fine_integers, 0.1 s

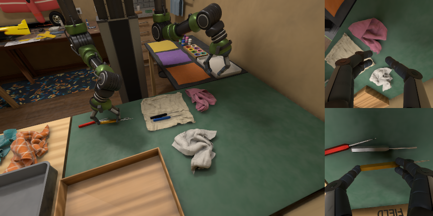R 429 -185 47, 0 0 -100, 10 100 0, 76, tips 0 -49 145, 12 45 147, -12 44 147. L 466 364 222, 0 0 -100, 77 64 0, 28, tips 0 23 145, 12 -22 146, -12 -22 147. Base. Camera 985 -63 600, -69 21 -70, 32 95 -4
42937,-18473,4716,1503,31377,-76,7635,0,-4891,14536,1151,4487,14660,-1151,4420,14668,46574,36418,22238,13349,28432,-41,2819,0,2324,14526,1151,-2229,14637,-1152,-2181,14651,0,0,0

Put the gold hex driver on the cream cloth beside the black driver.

43074,-12770,4814,1120,31410,-2,6181,0,-3801,14528,1152,3551,14634,-1151,3601,14641,46575,36421,22227,13350,28431,-51,2854,0,2317,14531,1152,-2294,14649,-1151,-2170,14656,5,26,2
